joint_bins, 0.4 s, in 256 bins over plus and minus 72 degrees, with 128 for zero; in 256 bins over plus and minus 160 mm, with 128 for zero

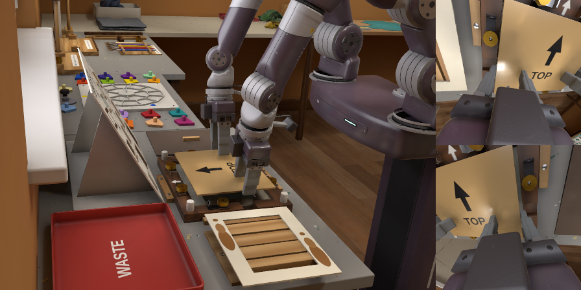R joints -9 22 40 94 32 26 -19, 417 -81 60, 0 23 -97, -1 -97 -23, 51. L joints -5 23 37 95 31 27 -23, 418 108 62, -1 -23 -97, -1 -97 23, 52. Torso joints 674. Base. Camera 804 1054 549, -30 -88 -37, -95 29 6

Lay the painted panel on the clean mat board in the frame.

128 129 128 128 128 128 128 134 128 128 128 128 128 128 128 137 128 128 128 128
